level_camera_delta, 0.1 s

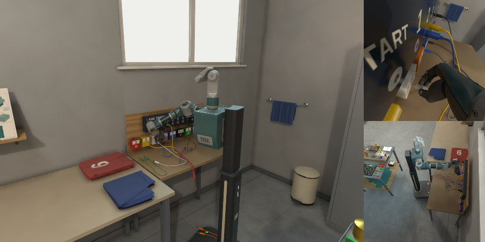R -209 673 1783, -24 91 33, 83 1 56, 8, tips 14 34 125, 24 55 125, 6 58 125, -10 42 56, -22 42 51. Base. Camera 1556, 0 26 96, 100 0 0

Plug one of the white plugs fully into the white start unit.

R500502498500501500492t500499500i500501500m500501500r500500500l501500501 B500500500
